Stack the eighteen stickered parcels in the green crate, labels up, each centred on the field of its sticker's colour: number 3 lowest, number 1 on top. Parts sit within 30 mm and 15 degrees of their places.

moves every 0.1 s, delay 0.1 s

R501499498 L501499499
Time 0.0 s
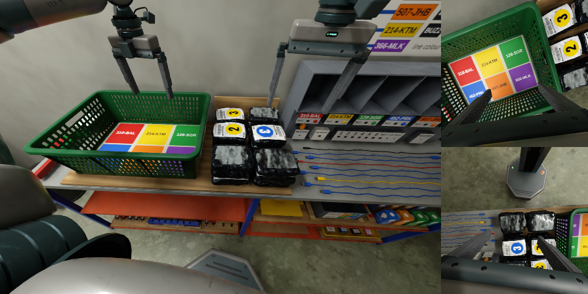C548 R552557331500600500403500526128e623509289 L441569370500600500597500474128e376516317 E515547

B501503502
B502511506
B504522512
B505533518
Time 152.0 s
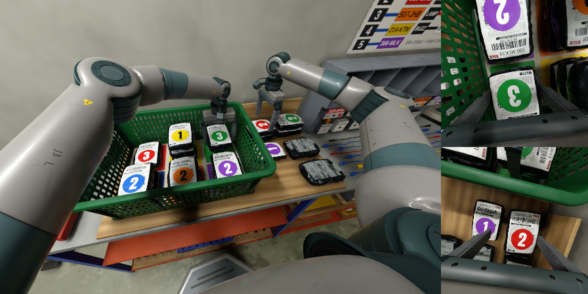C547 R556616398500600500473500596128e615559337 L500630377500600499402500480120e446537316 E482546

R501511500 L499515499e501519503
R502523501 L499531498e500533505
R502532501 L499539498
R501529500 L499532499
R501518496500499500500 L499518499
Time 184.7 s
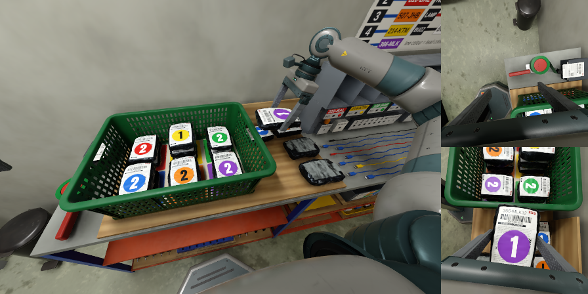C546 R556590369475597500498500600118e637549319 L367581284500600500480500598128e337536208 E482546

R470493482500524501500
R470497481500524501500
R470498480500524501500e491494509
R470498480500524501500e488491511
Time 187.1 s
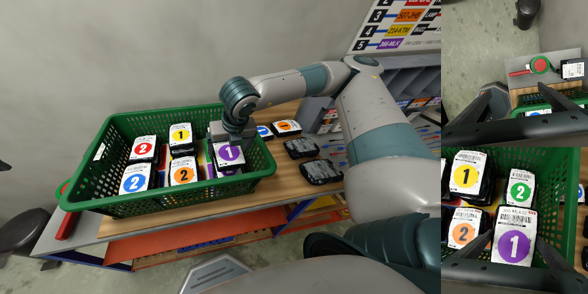C546 R508608338495597525598500520118e592543349 L367581284500600500480500598128e338536208 E482546

hold
R502512500e499506500
R503524500
R503531500
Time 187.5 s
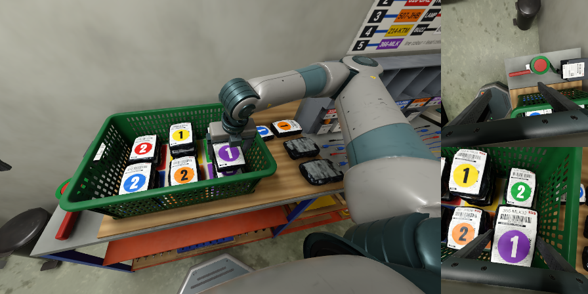C546 R508611339495597525598500520118e592544349 L367581284500600500480500598128e338536208 E482546

R502528500
R502522499
R502517499
R501510499
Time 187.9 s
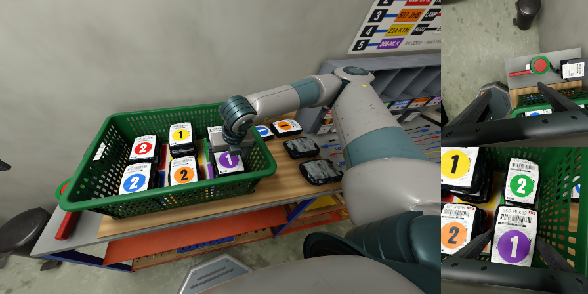C546 R509620339495597525598500520118e592551350 L367580284500600500480500598128e338536208 E482546

hold
hold
hold
R501502499500500500510
hold
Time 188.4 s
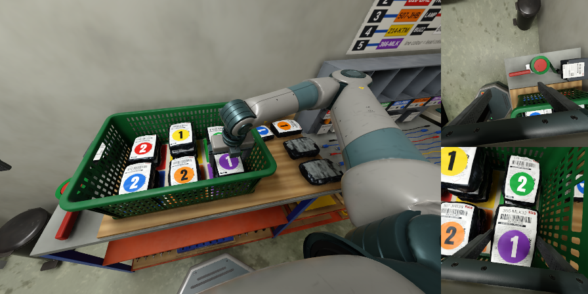C546 R509621339495597525598500520118e592552350 L367581284500600500480500598128e338536209 E482546

hold
hold
R501495499
R501475499
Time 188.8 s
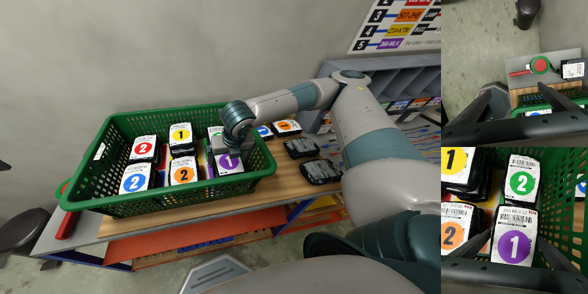C546 R509621339495597525598500520128e592552350 L367580284500600500480500598128e338536208 E482546

R501452500e501467497
R503435501500499500500e507456494
R508431502499497500500e512455489
R519437506498491499500
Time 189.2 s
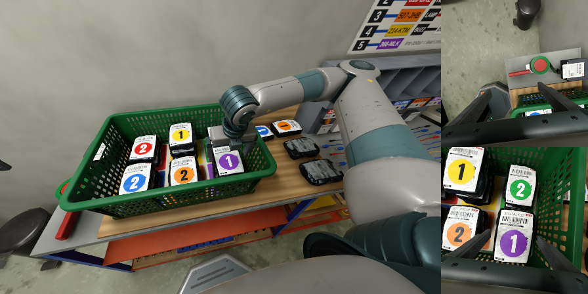C546 R509607339495597525598500520128e594540348 L367581284500600500480500598128e338536208 E482546

R531447512498485499500
R542465517497480499500
R547481520497478499500
R550494520496476498500
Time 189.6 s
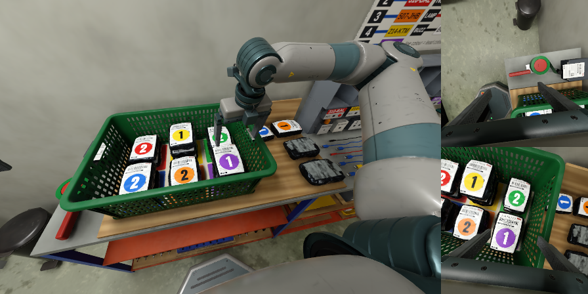C546 R519590343492597521593500537128e611536339 L367581284500600500480500598128e338536208 E482546

R550500520496476498500
R550501520497475498500e546516468
R550502520497476497500e542513469
R551501520498476497500
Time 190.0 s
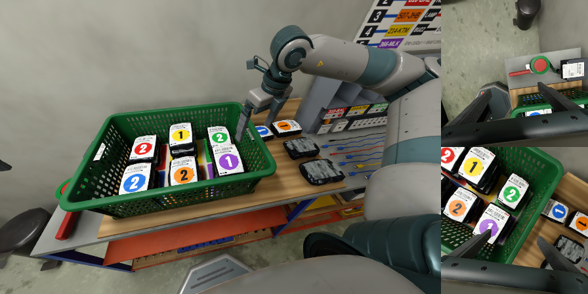C546 R535590350488598514579501562128e627542328 L367581284500600500480500598128e337536208 E482546

R551502521498476497500
R551501521498475497500
R551501520498475496500
R551501520498475496500
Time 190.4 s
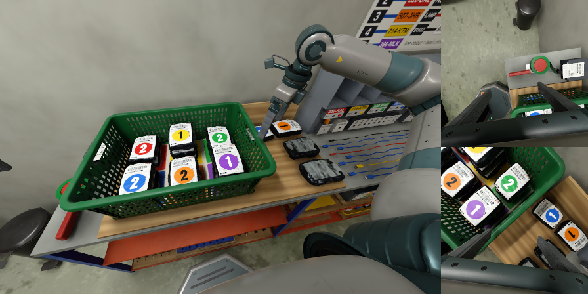C546 R552590357488599508558501581128e637546319 L367581284500600500480500598128e337536208 E482546

R551501521499476496500
R551501521499476496500
R551501521499476495500
R551502521500475495500
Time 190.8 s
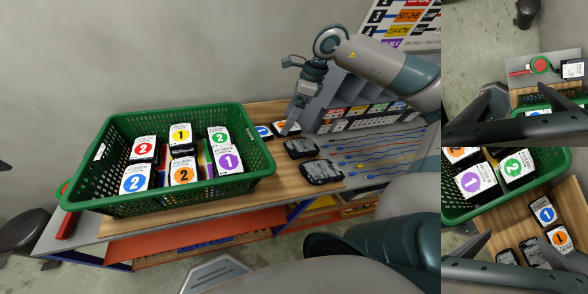C546 R569591365491600502533501595128e641549314 L367581285500600500480500598128e337536208 E482546

R551502521500475495500
R551504521500475495500e507499490
R551508521500476495500e506501492
R548521520501477496500
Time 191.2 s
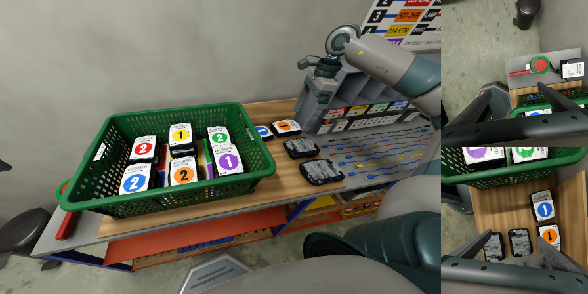C546 R586592372495600500504501600128e644549311 L367581284500600500480500598128e337536208 E482546

R544536519501479496500
R534553514501484497500
R522563509501489498500
R511569504
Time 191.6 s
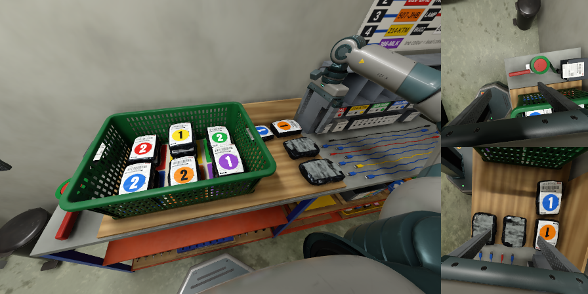C546 R600605378499600499481501598128e646553308 L367580285500600500480500598128e337536209 E482546

R504566501501498499500
R501547499
R500524499
hold
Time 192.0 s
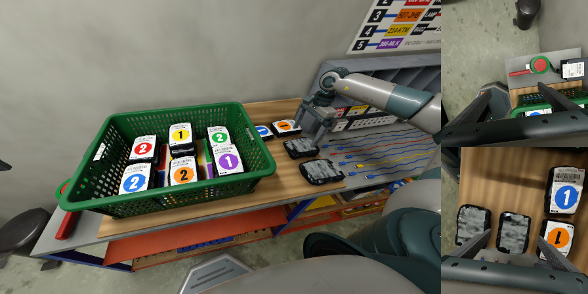C546 R602625379500600499478501597128e647557307 L367581284500600500480500598128e337536208 E482546

hold
hold
R502514499500501500500
R503529499
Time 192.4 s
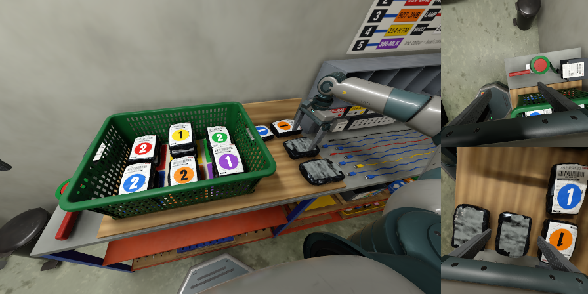C546 R602626379500600500478500598128e647557306 L367581285500600500480500598128e337536209 E482546

R503540499500502500500
R502539499e498506503
R501536499e497506504
R500531499e497505504
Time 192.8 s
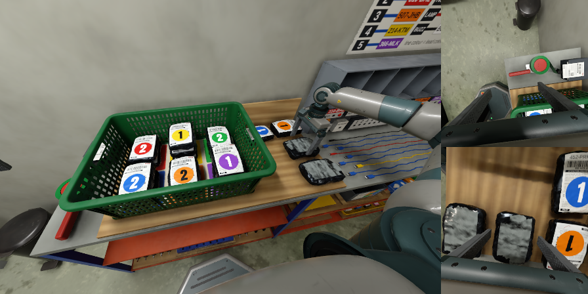C546 R603639379500600499480501598128e646560307 L367581285500600500480500598128e337536208 E482546

R500521499e498503503
hold
R500502499
hold
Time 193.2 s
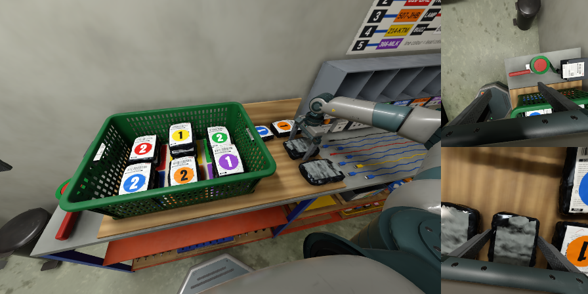C546 R603646379500600500480500598128e646560308 L367581284500600500480500598128e337536208 E482546

hold
hold
R500499499500500500460
R500499499500500500460
R500499499500500500490
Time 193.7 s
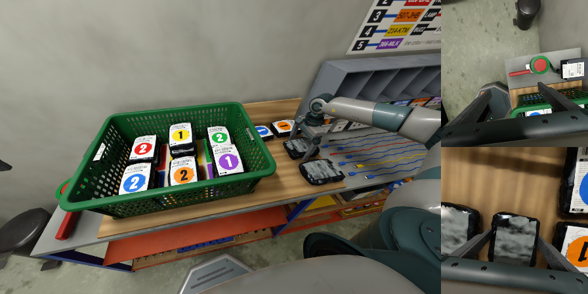C546 R603646379500600500480500598121e646560308 L367581285500600500480500598128e337536208 E482546

R500499499500500500490
R500487499500500500490 L510497503501500497500
R500466499 L527492511502500493500
R499444500 L543487518502500489500e503485521
R497431499500500502500 L553483523503500487500e504482526
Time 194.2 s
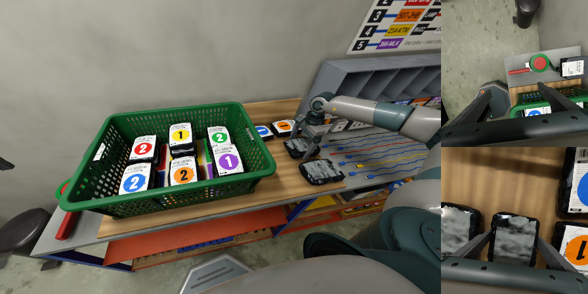C546 R603640379500600500480500598121e647559306 L372579287504600501480500598128e338534211 E482546

R490431496499500506500 L556482524503500486500e505482528
R481435492498500512500 L557482525503500486500e505484528
R471443489497500517500 L557483525503500485500e506486529
R465451487496500521500 L557482525503500485500e507486529
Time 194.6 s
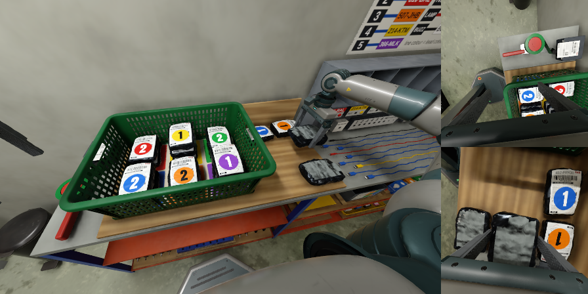C546 R599618377492600499480499598121e648555304 L391574295519598503480500598128e339528221 E482546

R462458486495500523500 L557482524504500485500e507488527
R461460486495500524500 L557482524504500485500
R461461486495500524500 L558482524504500485500
R461461486495500524500 L557481524503500485500
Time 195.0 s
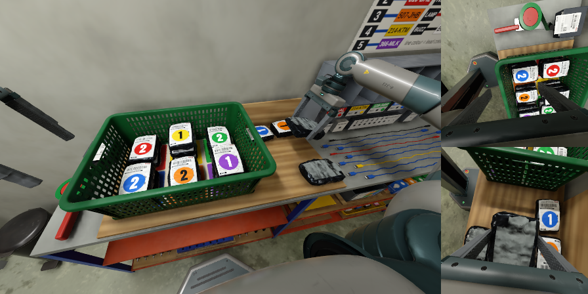C546 R587604373466594494480499598121e649554303 L410568303535594507480500598128e342524230 E482546

R461461486495500524500 L557481524503500485500e510492531
R461461486495500524500 L556481525503500485500e511492531
R462460486495500524500 L556481525504500485500e511493530
R462459486495500524500 L556480524504500485500
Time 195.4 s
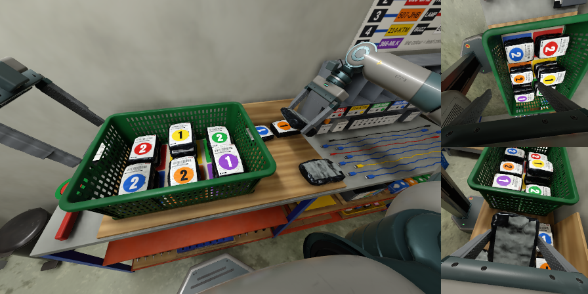C546 R574592369442581489480500598121e650553301 L429562312549586509480501598128e346521241 E482546

R462459486495500525500 L556480524504500485500
R462459486495500525500 L556481524503500485500
R463458486495500525500 L556480525503500485500e514500534
R463458486495500524500 L556480524503500485500e516499534
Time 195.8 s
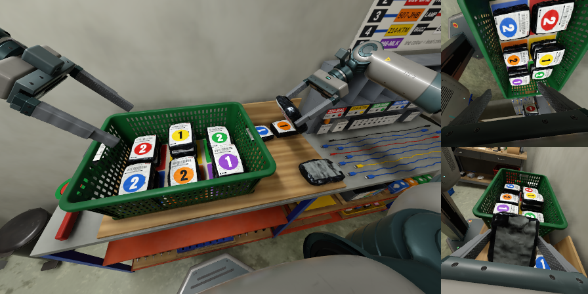C546 R561579364422561485480499598121e651554300 L448556321563577512481501598128e350520252 E482546

R464458486495500524500 L555479524504500485500e516501533
R464458486495501524500 L555480524504500485500e517503534
R465458487495501524500 L554480524504499485500
R465457487495501524500 L555480524504499485500
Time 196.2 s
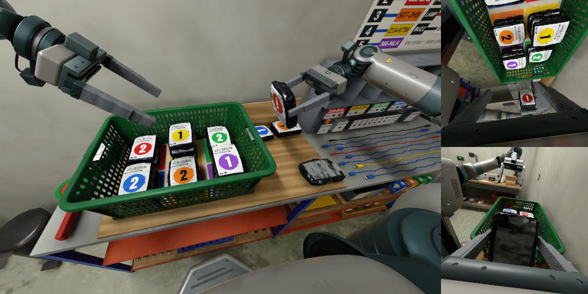C546 R549565360409537482480500598121e651555298 L467549329574565514481500598128e356519263 E482546

R465457487495500524500 L555479524503500485500
R466457487495500525500 L554479524503500485500
R466457487495500525500 L554479524503500485500e525509537
R467458487495500524500 L554479524504499485500
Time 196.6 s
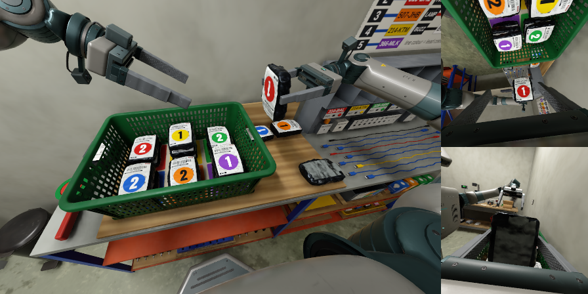C546 R538551356402509481481499598121e651556299 L486543338584552516481501598128e364522276 E482546

R468458487495500524500 L554480523504499486500
R469458486495500524500 L553483521503500487500
R472462488495500521500 L551490519503500489500
R478470491496500517500e492505514 L550499515
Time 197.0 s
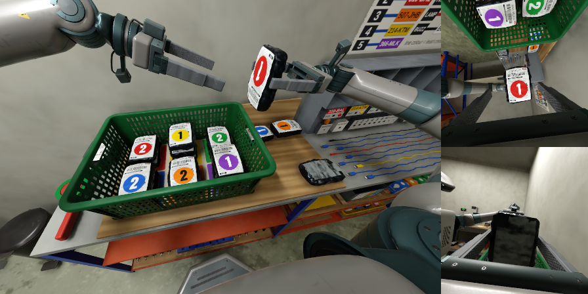C546 R527537352404480481481500598121e648558303 L504537346591538517481500598128e374525288 E482546

R485479494498500511500e494503510 L545506511501499496500
R492489495499500506500e496500507 L540509507501499498500
L534510505
L531510504
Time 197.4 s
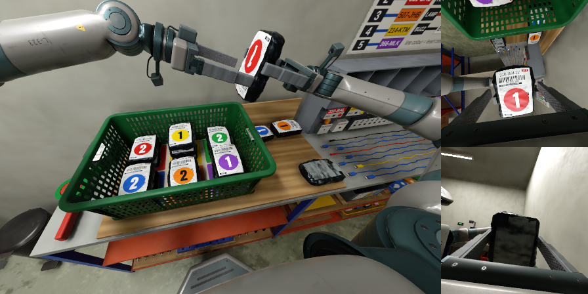C546 R522531350407468482481500598121e647558305 L519539350593533518481500598128e384524295 E482546

L524508503
hold
L505500500
hold
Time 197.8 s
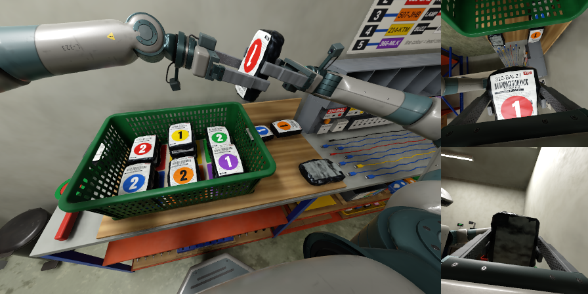C547 R522531350407468482481500598121e647558305 L527542351593533518480500598128e389524298 E482546

L499499498
hold
hold
hold
R499498498 L498499498
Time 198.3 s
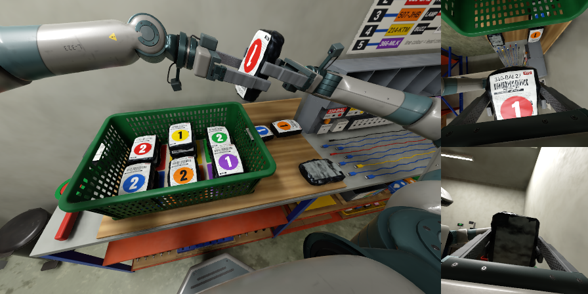C546 R522531350407468482481500598121e647558305 L527542351593533519480500598128e389523298 E482546

R498498497 L497499497
hold
hold
hold
hold
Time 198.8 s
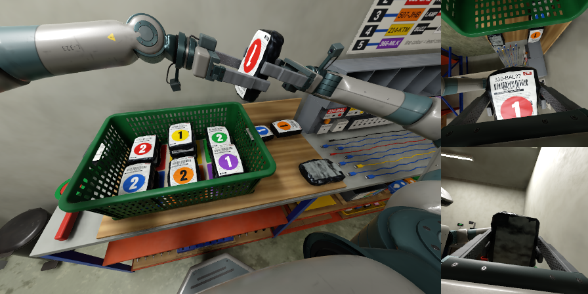C546 R522531350407468482481500598121e647558305 L527542351593533519480500598128e389524298 E482546

L499499498500500500460
L499499498500500500460
L499499499500500500490
L499499499500500500490
L499499499500500500490
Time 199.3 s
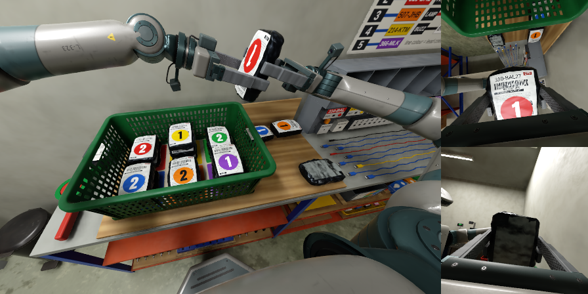C546 R522531350407468482481500598121e647558305 L526542351593533519480500598121e389524298 E482546

hold
hold
R500498498500500500510 L499499498
hold
hold
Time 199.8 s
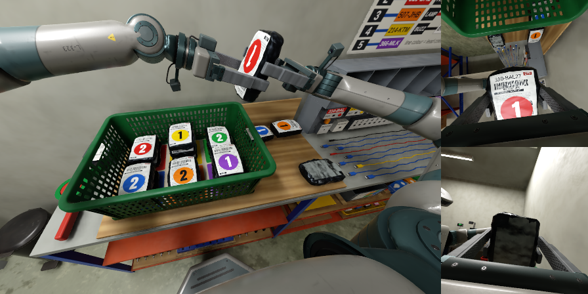C546 R522530350407468482481500598128e647558305 L526542351592533519480500598122e389524298 E482546

R499499498
R506502500 L493498498501501500500
R524508503 L476498497503502503500
R540517509501500498500 L460501498506503507500e476505486
R546526514502500492500 L452508500510505512500
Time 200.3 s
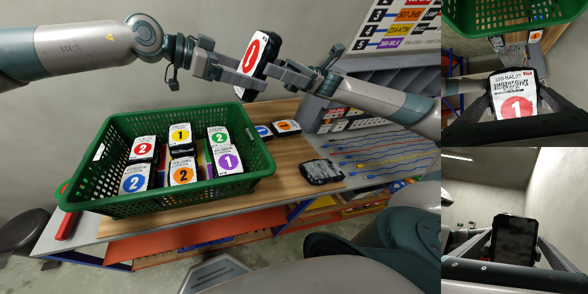C547 R526532351407468482481500598128e649558301 L522542351592535518481498598122e385525296 E482546

R542533519503500486500 L452516503512507516500
R535538523504500480500 L453522506513508518500
R529540526505500477500 L453524508514509518500
R525540526506500476500 L453524508513510518500
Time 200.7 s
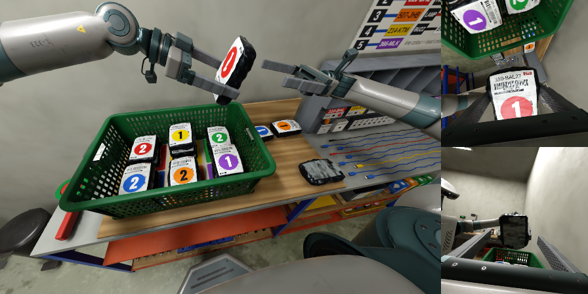C546 R540544358403483481481500598128e651557299 L506548353586548517491482598122e379526292 E482546

R524539525506500475500 L453523507513511518500
R525540525505500475500 L453523506512512518500e494500495
R526540525505500475500 L453523507512512518500
R526540526505500475500 L453523507511513518500
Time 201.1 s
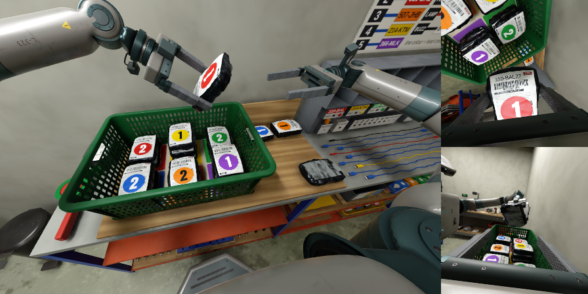C546 R549557367403512481481499598128e649557303 L491556356577563515509467594122e376526289 E482546

R526539526506500475500 L452522507511513518500
R527539526506500475500 L452522507510514518500
R527539526506500475500e486493520 L452523506510514518500e499502500
R528539526505500475500 L452523506509515518500e500499500
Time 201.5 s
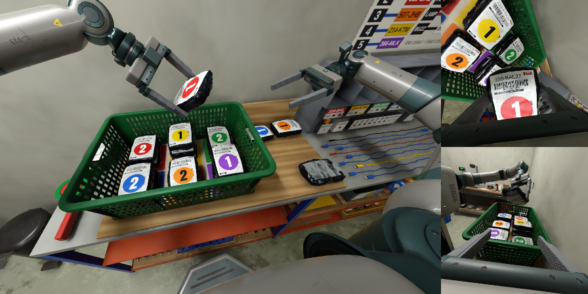C546 R559571376410540482480499598128e645556308 L475564358564576512531459586122e374527288 E482546

R529538526506500475500 L452523506508515518500
R529538526506500475500 L452521507507516518500
R530538526506500474500 L452521507506516517500
R530538527506500474500 L452521507506517517500
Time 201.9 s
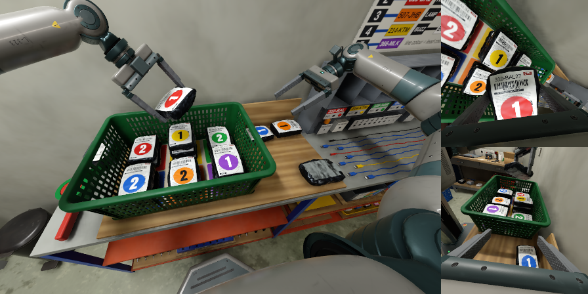C546 R569585385425565485479498598128e641553314 L459572361549586510555461574122e374527288 E482546

R530537527506500474500 L452522507505518517500
R530536527506499475500 L452521506505518517500
R530536526505499475500 L452521506504518517500
R531536526505499475500 L452521506503518516500e505500504
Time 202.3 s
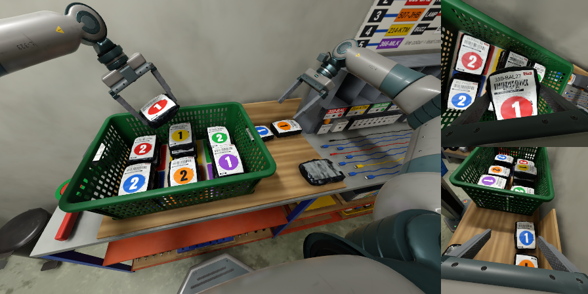C547 R579598395447584489479499598128e635552320 L443580364533594507575469558122e374528288 E482546

R531535527506500475500 L452521506502518516500
R531535527506500475500 L452520507501519516500
R532535527506500475500 L452522507500519516500
R531537527506499475500e478499520 L452530506499519516500
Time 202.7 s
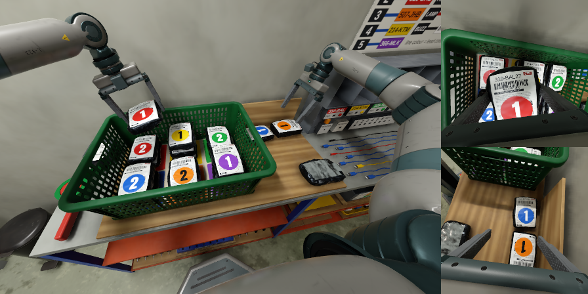C547 R590610404473596494478500598128e629552326 L427587367517599503591483539122e375528289 E482546

R529538525505499477500e479502518 L457540506499517514500
R520535518504499482500 L468553504499512510500
R512529510503499489500 L481553502500508506500
R505518503 L491538499
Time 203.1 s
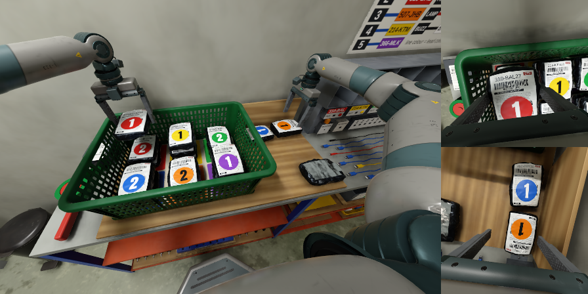C547 R599622412497600498477501597128e624553331 L414602369502600500598498522122e375535291 E482546

R502507501502500498500
L499502498500500501500
hold
hold
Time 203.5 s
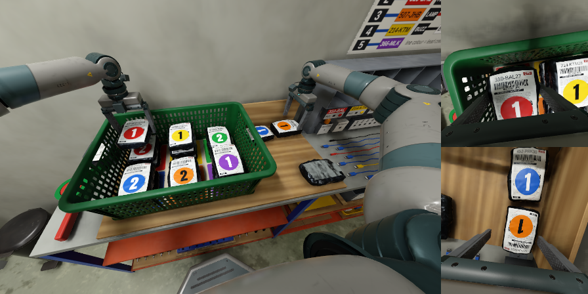C547 R600626413500600500477500597128e625554331 L412609369500600500598500519122e375537292 E482546

hold
hold
hold
R498498499
hold
